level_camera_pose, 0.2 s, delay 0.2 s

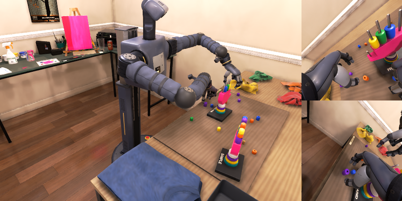R 377 614 1059, 4 100 3, 69 -5 72, 52, tips 15 13 124, 24 80 125, 6 80 126, -10 40 66, -22 39 60. L 531 522 1091, 3 100 -4, -76 5 65, 52, tips 15 -13 124, 24 -80 125, 7 -80 125, -10 -40 65, -22 -39 58. Base. Camera 1458, 1 51 86, 100 -1 0
R594654515504600503569495572052t500500500i500500500m500500500r500500500l500500500 L633631523503600496424505565052t500500500i500500500m500500500r500500500l500500500 B500500500

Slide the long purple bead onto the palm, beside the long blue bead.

R594654515504600503569495572053i500499500l500500499 L637640531505600498417505555053m500501500r500500501
